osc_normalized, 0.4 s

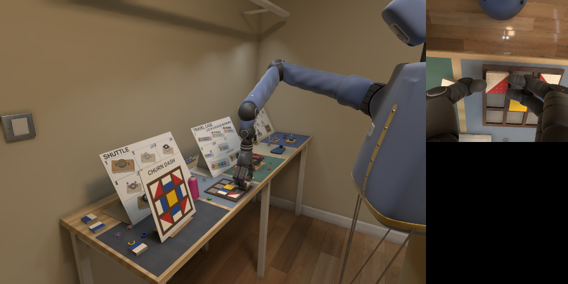R 613 -218 30, 0 0 -100, 31 95 1, 37, tips 0 -30 159, 15 29 160, -15 29 160. Base. Camera 466 905 579, 26 -92 -29, -96 -27 0

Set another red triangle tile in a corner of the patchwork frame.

[0.001, 0.003, -0.064, 0.000, 0.000, 0.000, 0.72, 0.000, 0.000, 0.000, 0.000, 0.000, 0.000, 0.000, 0.000, 0.000, 0.000, 0.000, 0.000]
